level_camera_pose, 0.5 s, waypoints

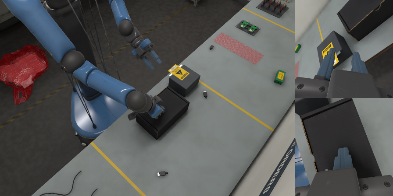R 59 878 504, 45 84 32, 58 0 -82, 0. L 37 839 734, 63 51 -59, -69 71 -14, 38. Base. Camera 1774, 0 84 54, 100 0 0
R515719376545584532558500418000 L509710434563551441431571486038 B500500500

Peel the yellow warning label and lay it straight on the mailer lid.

R512709370544582537564500423015 L516709450561556445452582530038
